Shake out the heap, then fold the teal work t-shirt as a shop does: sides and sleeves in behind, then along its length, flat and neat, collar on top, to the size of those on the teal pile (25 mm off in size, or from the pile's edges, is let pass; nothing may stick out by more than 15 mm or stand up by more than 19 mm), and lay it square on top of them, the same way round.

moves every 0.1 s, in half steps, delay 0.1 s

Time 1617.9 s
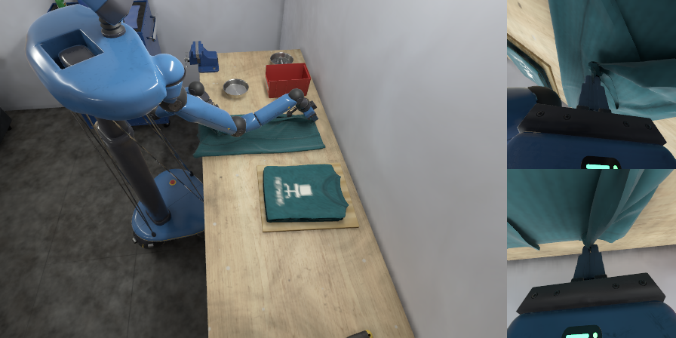C554 R587773526558579519470500595003e482747483 L464768497551577461490550586002e371770532

R496480520499490498500 L500446522503500488500
R498476523501490497500 L498444528505500487500
R497476526501490497500 L497446535509500487500
R497476526501490497500 L496448542511500486500
R497476526503490496500 L496452546511500486500
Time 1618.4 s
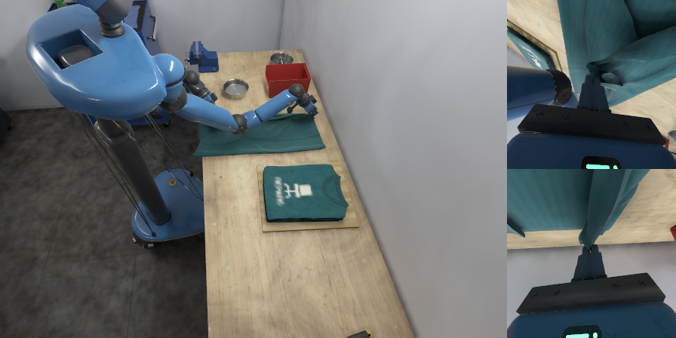C554 R586767532558578524461500592003e483745485 L463753505560572465496546589002e374770533

R496480524503490496500 L494458547512500488500
R496484524501490497500 L493462550514500487500
R495486527501490497500 L495464554514500489500
R495488527502490499500 L495468558515500490500
R497492526500490500500 L494472561517500489500
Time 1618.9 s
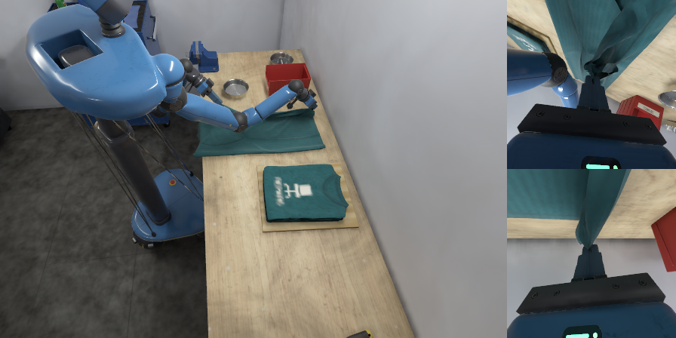C554 R585763539557576531452500588003e484743487 L462742519568568474501535594002e376769535

R497494526500492500500 L492478562515502490500
R495496527502492499500 L492486562514504493500
R495498527501492497500 L492496562515504495500
R497502526501494497500 L492504562514506497500
R495504527502496499500 L492510562513508500500
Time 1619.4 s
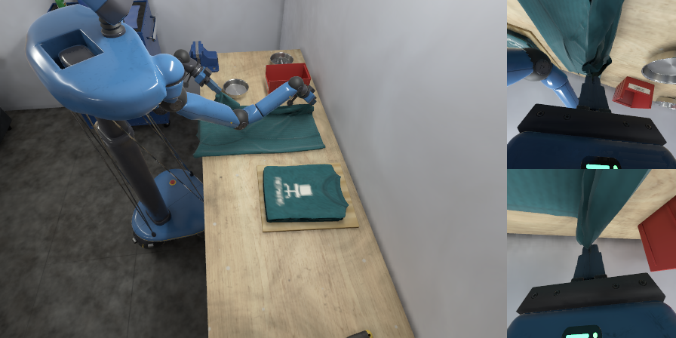C554 R584762547555575536446500584003e485741489 L460739536572566481506521598002e377768540

R495506527502496499500 L492514562512508501500
R497510526502494499500 L492518562512508503500
R497510526 L492522557511508504500
R497510526501496497500 L491524555512508505500
R496512524503496496500 L491530554512510507500
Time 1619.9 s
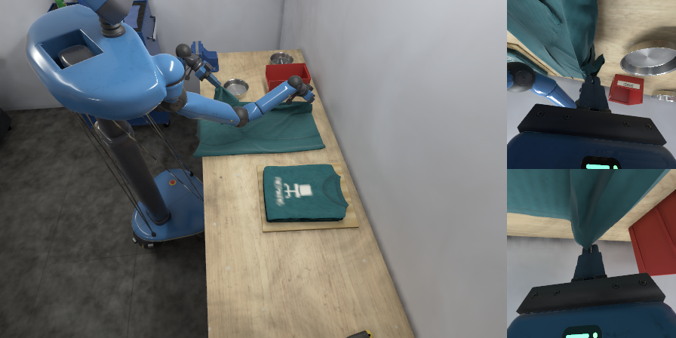C554 R584764554555574539442500582003e484740492 L457744553569570482514511598002e375769546

R495514522503496496500 L491536551511510508500
R495516522501496497500 L495542549509508509500
R495520522501496497500 L496546546509508509500
R494522521503498496500 L494548543510508511500
R495524518 L494548538508506512500
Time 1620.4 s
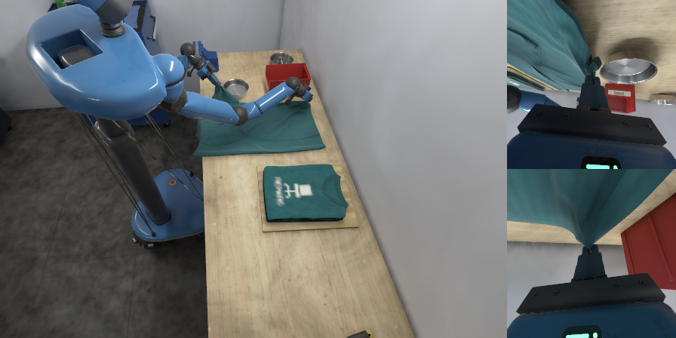C554 R583769560555572542439500580003e483740494 L456755567562577483523503597002e373769549

R496520515502500499500 L496540529507504510500
R496514511502500499500 L498530519506502508500
R498506505 L499516507
L498504501
hold
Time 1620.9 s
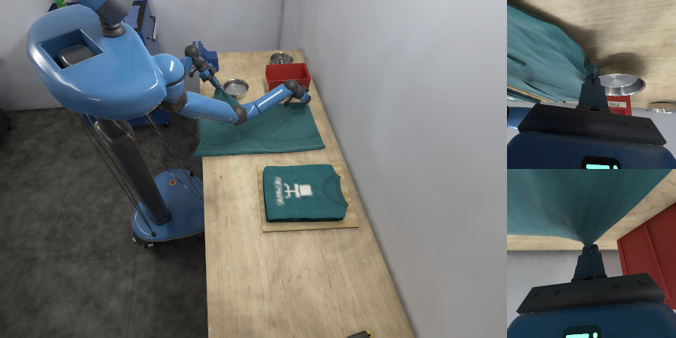C554 R582773563556571543440500580003e482740495 L455763573555582485525500597002e372769550

hold
hold
hold
R500496496 L503488496499498498500
R501490493 L503474492497498495500
R503484488498500501500 L502462486496498491500
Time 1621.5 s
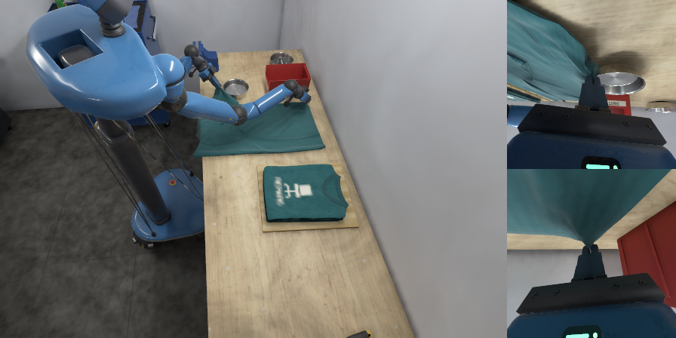C554 R582773563556571543440500580003e482740495 L455761572557581485524501597002e373769550

R503480483 L503454479493496490500
R503480483498500501500 L503454474493496490500
R503484483 L505456473493494490500
R503484483498502501500 L505458469493494490500
R503484483499502503500 L504460462494494492500
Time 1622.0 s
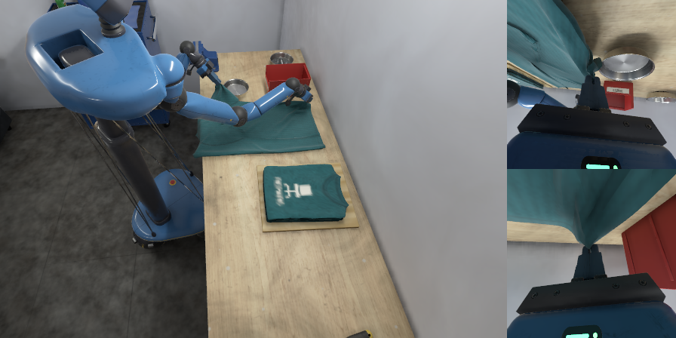C554 R583768559556572542440500580003e483740493 L456750566564575483520505598002e375768550

R503484483499502503500 L503464461494494492500
R503486483497504504500 L504468458492494493500
R502488481 L505472455492494493500
R502488481498502501500 L505476455493494495500
R502492481498504501500 L504480454491494495500
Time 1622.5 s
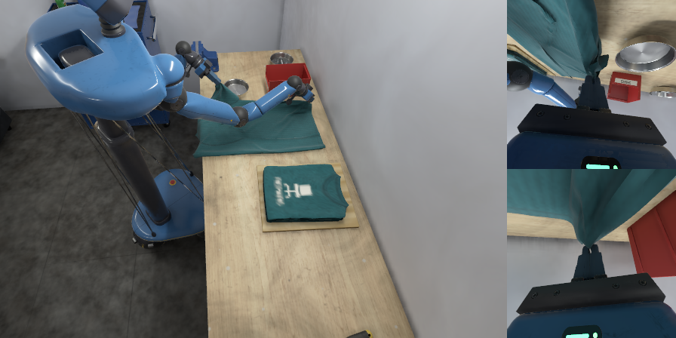C554 R584764554555574539442500581003e484740492 L458741554570569483515510598002e377768548

R505490482 L504482454492494497500
R504492480499504503500 L504482454492494497500
R502494481 L505484451492494497500
R504494480500504500500 L506488448492494497500
R503494479500504500500 L507492450493494499500
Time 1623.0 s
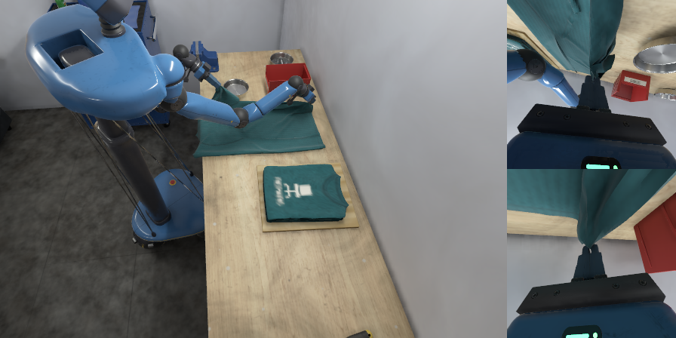C554 R584762549555575536445500583003e485740491 L459736541573565482509517598002e379768543

R501496484 L504494458493496499500
R501498488498502501500 L503496470495498498500
L501498484497498499500
hold
hold
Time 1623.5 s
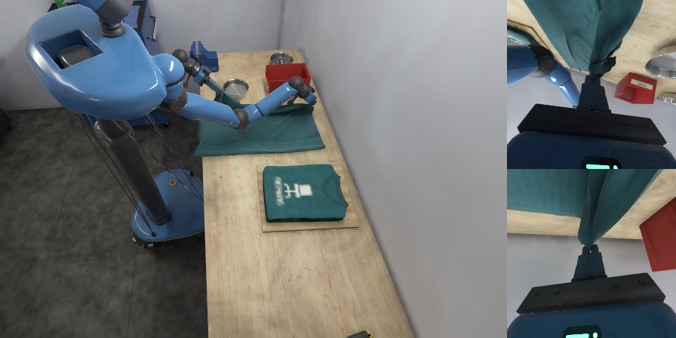C554 R585762545556575535447501585003e485741489 L460735533575564482506521598002e379768539

hold
hold
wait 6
L496504495499502503500
R502498499502500499500 L491510491498504505500
R505498497 L487516486497506508500
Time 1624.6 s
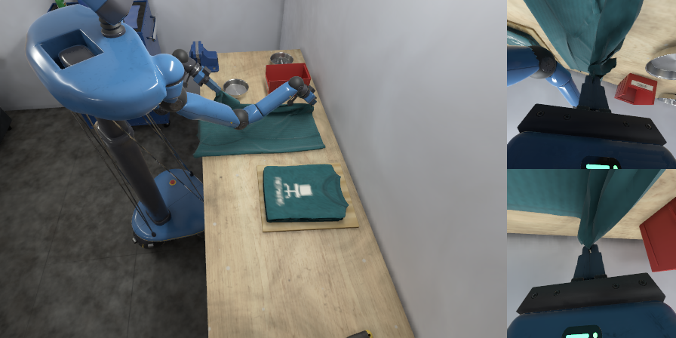C554 R585762545556575535447501585003e485741489 L459736532573565481507522597002e379768539

R505498496 L483520484495506509500
R505498496501500502500 L482520482494506510500
R505498496501502502500 L484520481495506509500
R505496496 L484522481495506507500
R503498496500502500500 L487522482494506505500
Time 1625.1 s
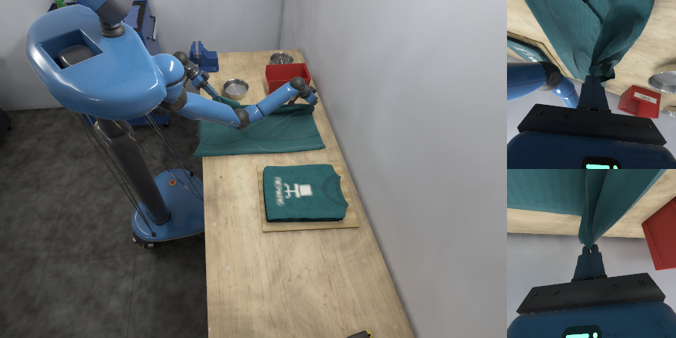C554 R586761544556575535447500585003e486740489 L455741527567570474510526596002e376769539

R503498496 L490516485495504504500
L492512488
hold
L499502498500502500500
hold
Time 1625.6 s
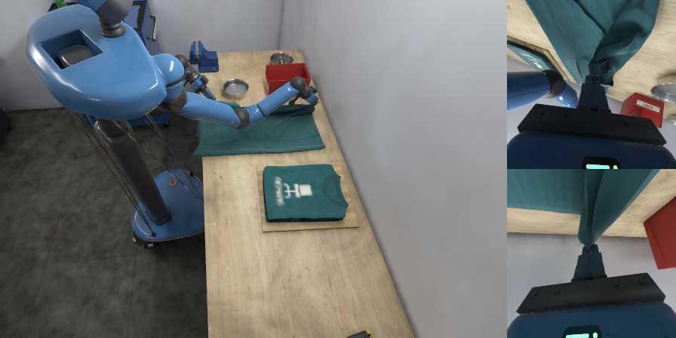C554 R587761544556575534448500585003e486740489 L453745525564571471512529595002e372770538

hold
hold
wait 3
R502500495500502500500 L499506494499498503500
R502502490500504500500 L500514487497498504500
R501506484500504500500 L503522479497496504500
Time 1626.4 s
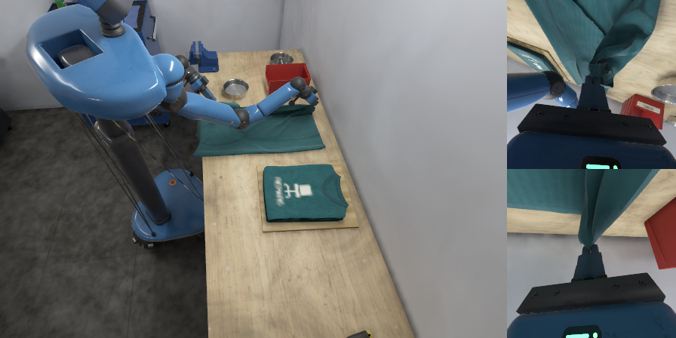C554 R587761543556576534449500586003e486740489 L453746524564571470511529595002e371770538

R502510481498506501500 L503526474495494504500
R503512479498506501500 L501528470495494504500
R502512481498506501500 L503528470495496504500
R502512481498506501500 L503528470495496504500
R502514481500506500500 L502530472494496505500
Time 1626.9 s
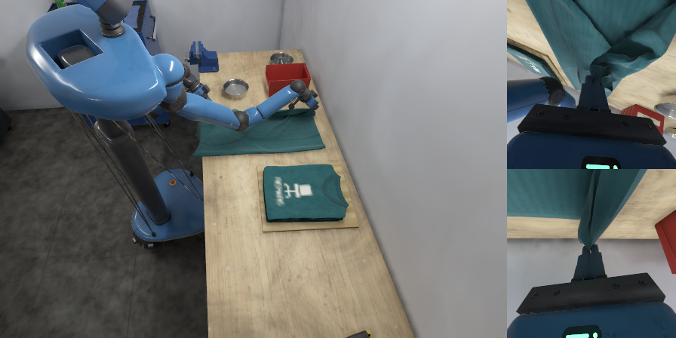C554 R588764538557576530454500589003e485742487 L454754516562573471506533594002e366771535

R502516481500508500500 L502530472493496508500
R502516481499510503500 L503528470495496507500
R502518481499510503500 L503528470495496507500
R502520481498508501500 L503528470492496506500
R500520482499508503500 L506530471491496509500
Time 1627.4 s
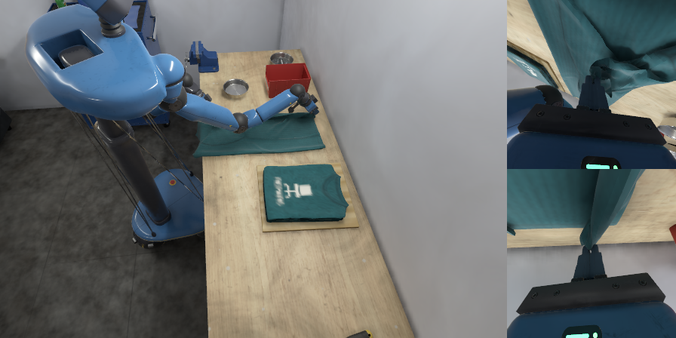C554 R588769533558577525461500592003e484744485 L455762508558575469500539592002e363772534

R499520485499508503500 L507528470489496510500
R499516489499506503500 L514516469486496509500
R499510494 L520504468486498507500
R500504496500502500500 L524496468487500506500
R498504496 L527494469487500504500
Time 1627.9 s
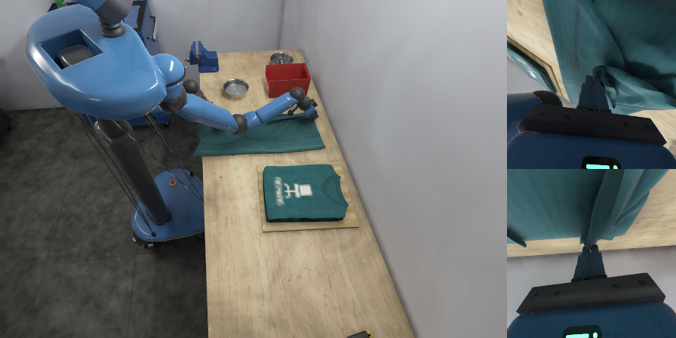C554 R588773530558579521465500594003e483745485 L459767499553576462493548587002e365771533

L526498467482500504500
L522506467482500504500
R500500500 L516510474486500503500
L511510481489500501500
R499500498 L505506491494500501500
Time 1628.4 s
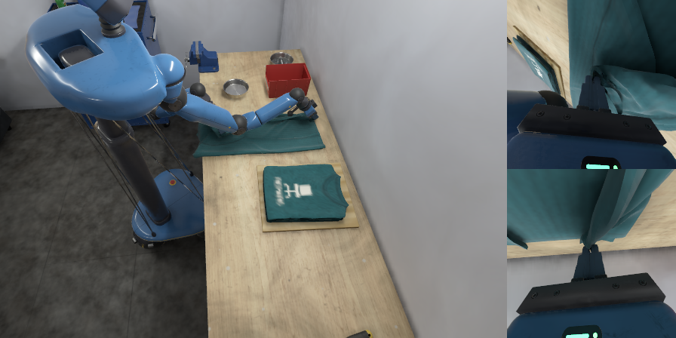C554 R588774529558579521466500594003e483745484 L465768491550572452491560580002e371770532

hold
hold
hold
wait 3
R501496502 L496494506502500499500
R501490502 L494488514505500496500
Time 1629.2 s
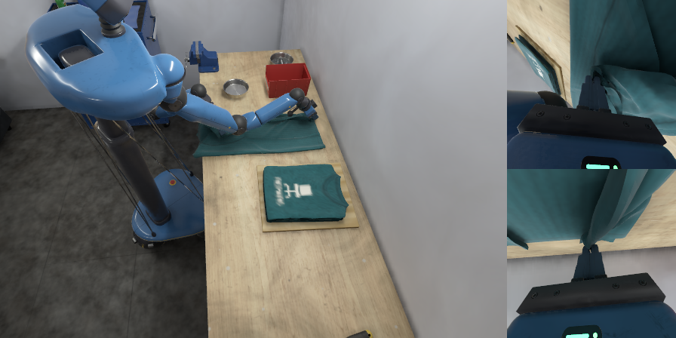C554 R588774529558579521466500594003e483745484 L466768491550571451491561579002e370770532

R501484502 L489482523510502493500
R501480502 L484480530514502493500
R501478502 L482484531514500493500
R502478499 L480490532514500493500
R503478496501502502500 L475494536517502494500
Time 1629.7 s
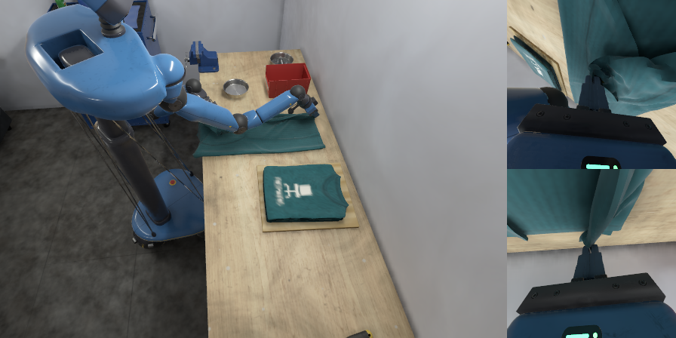C554 R588769530558579521466500594003e484744485 L462764498554573458496552585002e368771533

R504476494 L472498538517502494500
R504480489500502500500 L474500533517502494500
R502486486 L479502526515502495500
R505500478500506500500 L486506511
R505514469500510500500 L492512497501500502500
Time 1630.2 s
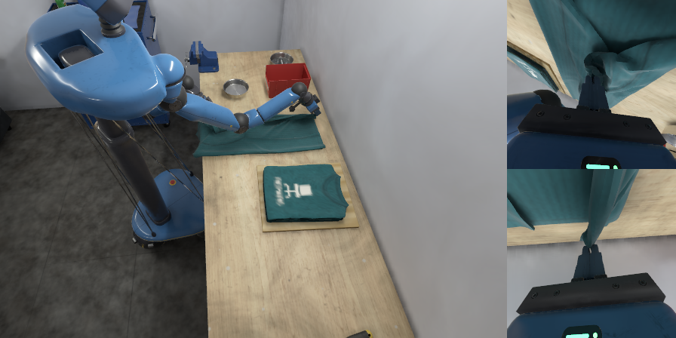C554 R589765526558579520468500595003e485743484 L455764507558575468500540592002e361772534

R505526469500510500500 L498518492499498503500
R503530474500508500500 L500520491499498503500
R500526482500508500500 L499518494
R499520489 L500514496501500502500
hold
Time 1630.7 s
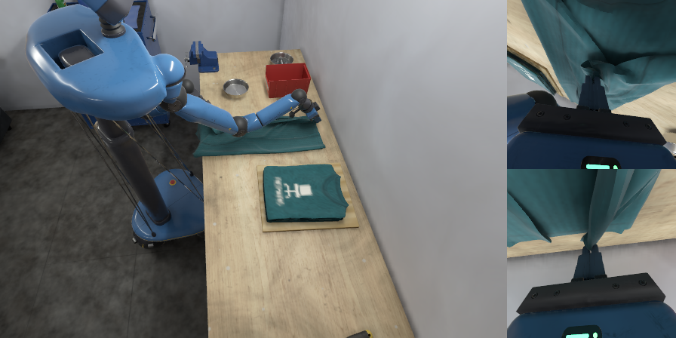C554 R590771520559579516475500597003e484745482 L455769505556576468498540592002e359772534

R499504498
hold
hold
hold
R499486507500498500500 L501496502
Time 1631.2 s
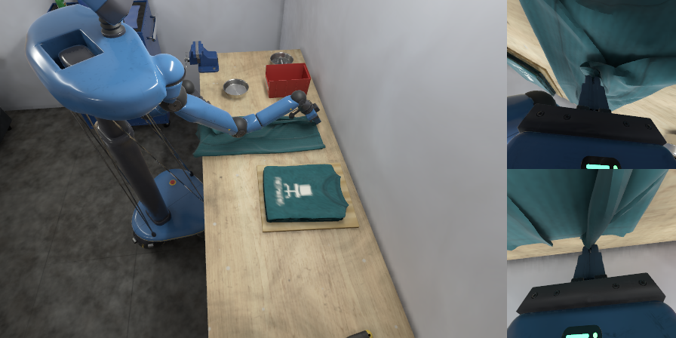C554 R590773520559579515475500597003e483746481 L455769505556576468498540592002e359772534

R499476516500496500500 L502492504
R499466525499492498500 L502488508499502498500
R496462533497488499500 L502486513
R495460540499484498500 L501484515501502497500
R494462543501482497500 L501482515503502496500
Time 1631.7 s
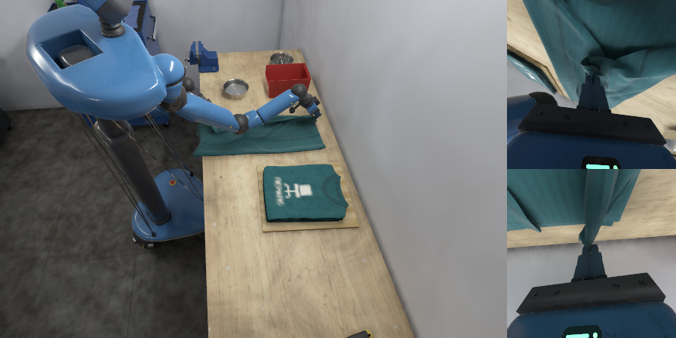C554 R589765526559579519468501595003e485744484 L455766507557576467499540592002e360772534

R494468547501482497500 L499480516503502496500
R494472552503482496500 L500480518505502496500
R493482554503484496500 L501482520505500496500
R493492554503484496500 L500482518503500496500
R491500555503486496500 L499484516504502498500
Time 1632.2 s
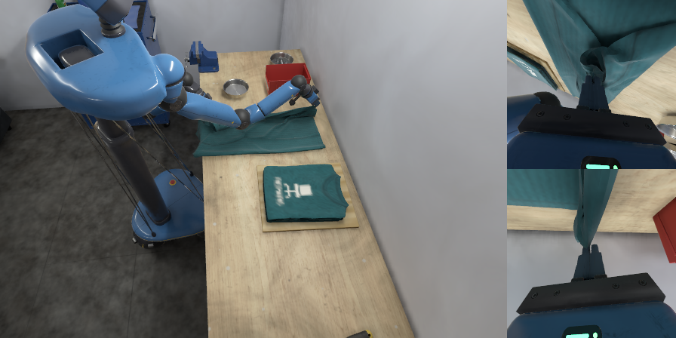C554 R588758540557576530453501588003e487740488 L455761512559574469502537593002e362772535

R492506553503488496500 L499488516504502498500
R494508543503490496500 L499490512
R493508532501492497500 L499492507
R496504515 L500496504
hold
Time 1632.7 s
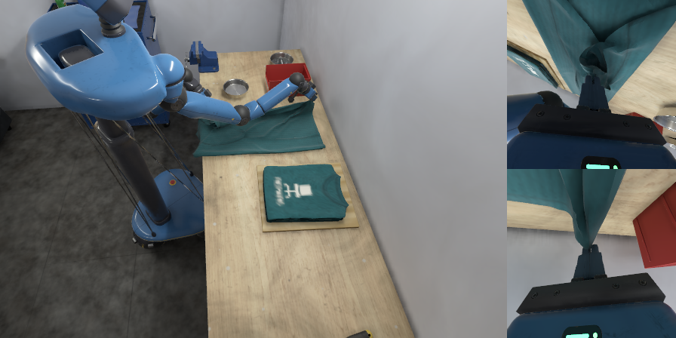C554 R586760552556575536444501583003e486738492 L455759515560574469503536593002e364772535

hold
hold
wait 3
R502498490 L498502496
R503496479501502502500 L499504494
R503496465501504502500 L499506489498498501500
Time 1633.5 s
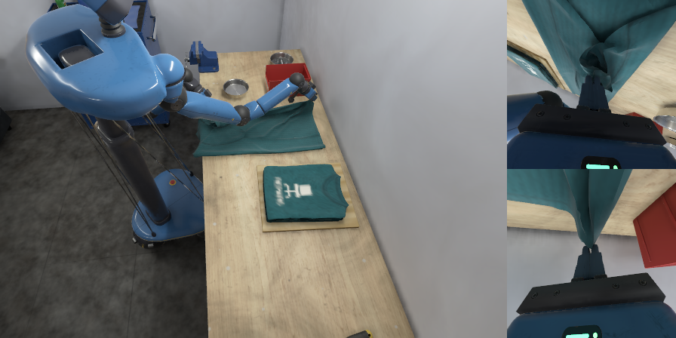C554 R586759550556575536445500584003e486738491 L455759515560574469503536593002e363772535

R506500457499506503500 L500510487
R507506454499508503500 L498514483499498503500
R505512455499510503500 L499516480
R504520458499512503500 L499518480497500504500
R506526462499512503500 L499520480497500504500
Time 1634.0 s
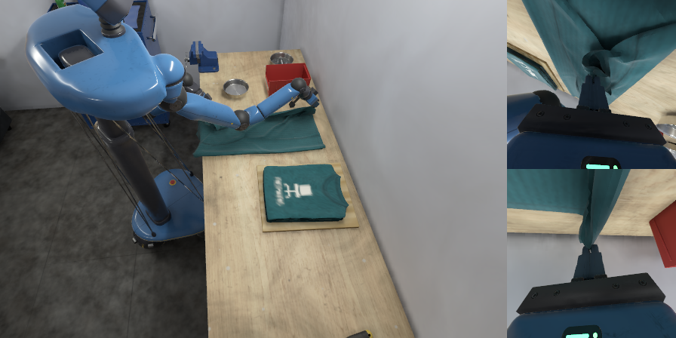C554 R588762538557576531452499588003e486741487 L455763510558575469501538593002e361772535

R504532462499512503500 L500518482497498504500
R504534467498512501500 L501518484496498502500
R502538472498512501500 L502516486496498502500
R499540476497512504500 L501514488496498502500
R501532484499508503500 L503510492496500502500
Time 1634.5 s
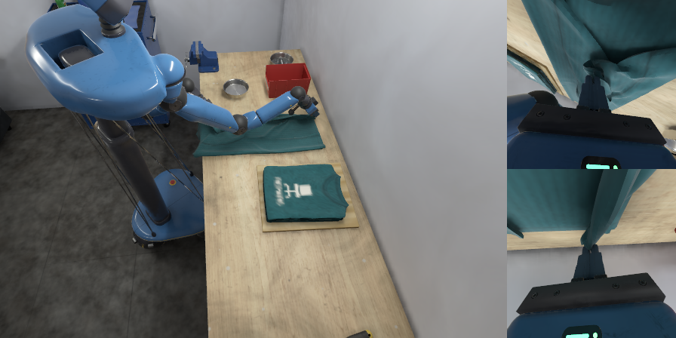C554 R589771530558578524462500592003e484745484 L456767506557576468499540592002e360772534

R500522491499506503500 L504506494496500502500
R498514496
hold
hold
hold
R499498498500500500527
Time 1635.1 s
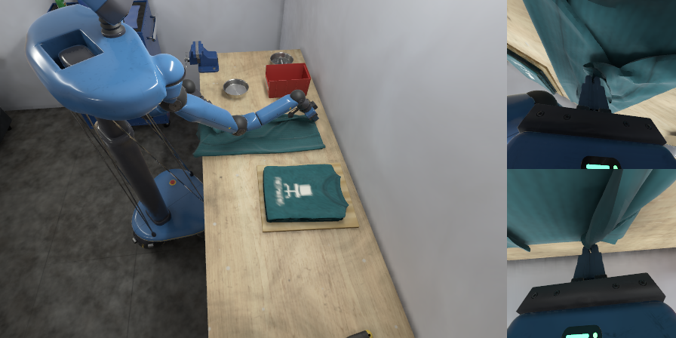C554 R589775528558579522465500594003e483745483 L456769505557575466498542591002e360772534

hold
R500500500
hold
hold
hold
hold
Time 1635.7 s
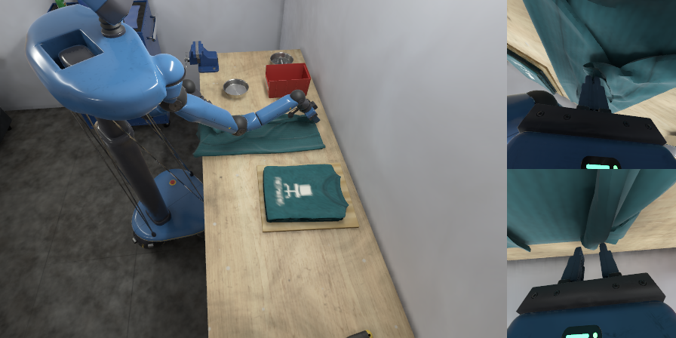C554 R589775528558579522465500594030e483745483 L456769505557575466498542591002e360772534

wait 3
R499482498
R497462495500500500506
R494448487495494498500
R490440480488486497515
R487442473482480495500
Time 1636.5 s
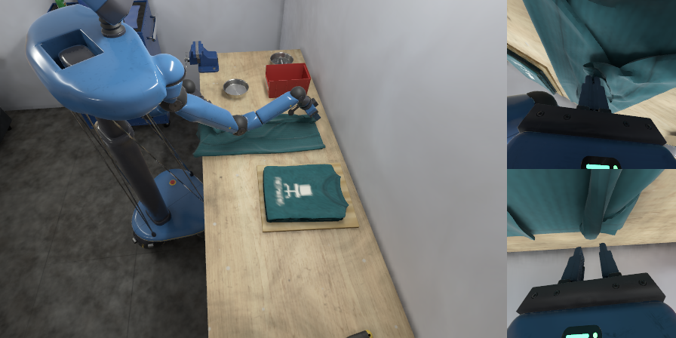C554 R588768527558579521463502593030e484745483 L456769505556575466498542591002e360772534

R482446469479478494525
R476452465479476493500
R475456463479476493510
R474462461477476494500
R474468459478476495504
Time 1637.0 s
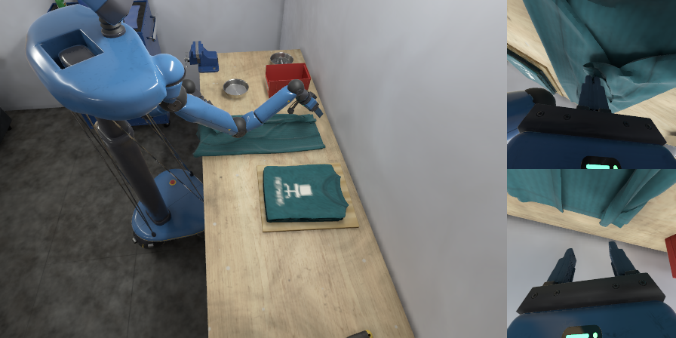C554 R582753517558579519444523579065e483747480 L456769505556575466498542591002e360772534

R473474462479474494500
R474478466479474494505
R474478466479474497500
R474478466479474497504
R474480466479474494500
